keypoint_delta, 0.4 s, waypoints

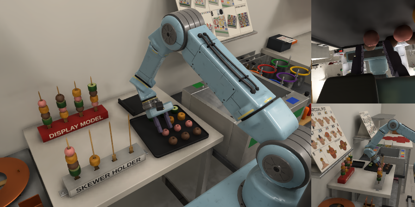R 24 630 735, 37 76 -53, 82 0 57, 35. Base. Camera 669, 0 57 82, 100 0 0

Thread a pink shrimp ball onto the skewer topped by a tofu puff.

R503516500500501500500501500
